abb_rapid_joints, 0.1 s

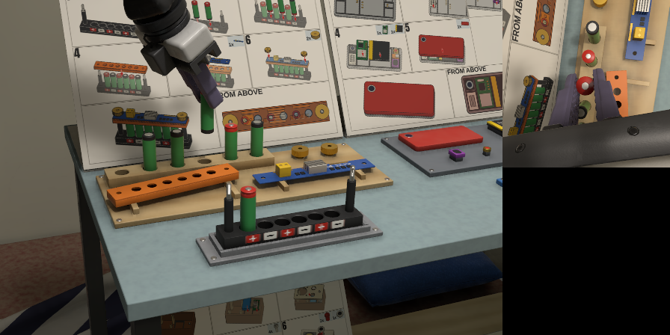R joints -78 101 85 121 103 71 -56, 746 129 124, 50 7 -86, 13 -99 -1, 17. Torso joints 616. Base. Camera 297 -695 438, 49 77 -41, 85 -53 1
MoveAbsJ [-77.5,100.9,84.9,120.9,102.9,70.6,-55.6], vmax, fine, tool0;
g_MoveTo 16.9;
Set_torso [616.1];
Set_base [0.0,0.0,0.0];

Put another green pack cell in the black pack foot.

MoveAbsJ [-74.5,102.7,82.0,121.7,99.9,72.1,-55.8], vmax, fine, tool0;
g_MoveTo 0.0;
Set_base [0.0,-0.2,0.0];
